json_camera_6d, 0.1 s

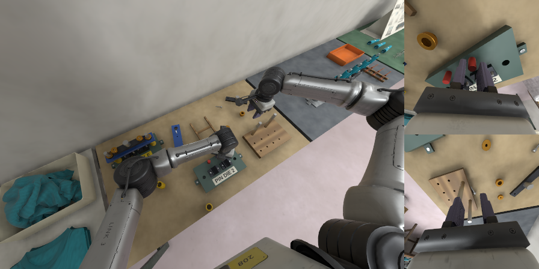R 241 -105 624, 0 46 89, -41 -81 42, 35. L 93 101 670, 0 47 88, 97 22 -12, 25. Base. Head -24 62. Camera 700, 0 -46 -89
{"right": {"position": [0.241, -0.105, 0.624], "rotation": [-0.911, 0.365, -0.195, -0.413, -0.808, 0.420], "gripper": 0.035}, "left": {"position": [0.093, 0.101, 0.670], "rotation": [0.248, -0.857, 0.452, 0.969, 0.218, -0.118], "gripper": 0.025}, "base": [0.000, 0.000, 0.000], "head": [-0.421, 1.090]}

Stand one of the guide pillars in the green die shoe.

{"right": {"position": [0.261, -0.092, 0.620], "rotation": [-0.911, 0.365, -0.195, -0.413, -0.808, 0.420], "gripper": 0.035}, "left": {"position": [0.083, 0.092, 0.643], "rotation": [0.282, -0.849, 0.448, 0.960, 0.248, -0.133], "gripper": 0.025}, "base": [0.000, 0.000, 0.000], "head": [-0.421, 1.090]}
